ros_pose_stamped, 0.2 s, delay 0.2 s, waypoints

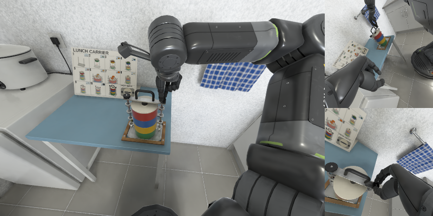R 423 -237 1037, 1 1 -100, 71 -71 0, 11, tips 15 33 124, 23 58 125, 7 61 125, -10 40 65, -22 39 60. L 393 338 1102, 0 -1 -100, -25 97 -1, 5, tips 15 -32 124, 15 -62 126, 6 -43 74, -10 -40 66, -22 -39 59. Base. Head -31 35. Camera 143 -44 1281, 61 -43 -67, -52 -85 8
right_pose: {position: {x: 0.4232, y: -0.2372, z: 1.0366}, orientation: {x: -0.923, y: -0.384, z: -0.007, w: 0.003}}
right_gripper: {position: 0.0113}
right_thumb: {thumb_x: 0.0153, thumb_y: 0.0333, thumb_z: 0.1239}
right_index: {index_x: 0.0235, index_y: 0.0579, index_z: 0.1246}
right_middle: {middle_x: 0.0067, middle_y: 0.0611, middle_z: 0.1246}
right_ring: {ring_x: -0.0095, ring_y: 0.0400, ring_z: 0.0655}
right_little: {little_x: -0.0215, little_y: 0.0391, little_z: 0.0598}
left_pose: {position: {x: 0.3925, y: 0.3380, z: 1.1018}, orientation: {x: 0.128, y: -0.992, z: 0.004, w: 0.001}}
left_gripper: {position: 0.0054}
left_thumb: {thumb_x: 0.0154, thumb_y: -0.0322, thumb_z: 0.1244}
left_index: {index_x: 0.0153, index_y: -0.0617, index_z: 0.1258}
left_middle: {middle_x: 0.0063, middle_y: -0.0434, middle_z: 0.0745}
left_ring: {ring_x: -0.0097, ring_y: -0.0402, ring_z: 0.0659}
left_little: {little_x: -0.0215, little_y: -0.0394, little_z: 0.0595}
base: {forward: 0.0000, left: 0.0000, turn_left: 0.000}
head: {pan: -0.548, tilt: 0.604}

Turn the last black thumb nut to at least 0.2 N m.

right_pose: {position: {x: 0.4231, y: -0.2367, z: 1.0301}, orientation: {x: -0.992, y: 0.124, z: 0.002, w: 0.000}}
right_gripper: {position: 0.0130}
right_thumb: {thumb_x: 0.0154, thumb_y: 0.0332, thumb_z: 0.1239}
right_index: {index_x: 0.0245, index_y: 0.0632, index_z: 0.1257}
right_middle: {middle_x: 0.0066, middle_y: 0.0605, middle_z: 0.1250}
right_ring: {ring_x: -0.0096, ring_y: 0.0400, ring_z: 0.0651}
right_little: {little_x: -0.0212, little_y: 0.0391, little_z: 0.0590}
left_pose: {position: {x: 0.3924, y: 0.3376, z: 1.1023}, orientation: {x: 0.128, y: -0.992, z: 0.003, w: 0.001}}
left_gripper: {position: 0.0056}
left_thumb: {thumb_x: 0.0152, thumb_y: -0.0317, thumb_z: 0.1245}
left_index: {index_x: 0.0153, index_y: -0.0616, index_z: 0.1258}
left_middle: {middle_x: 0.0061, middle_y: -0.0435, middle_z: 0.0744}
left_ring: {ring_x: -0.0098, ring_y: -0.0402, ring_z: 0.0666}
left_little: {little_x: -0.0212, little_y: -0.0387, little_z: 0.0597}
base: {forward: 0.0005, left: 0.0003, turn_left: 0.000}
head: {pan: -0.543, tilt: 0.604}
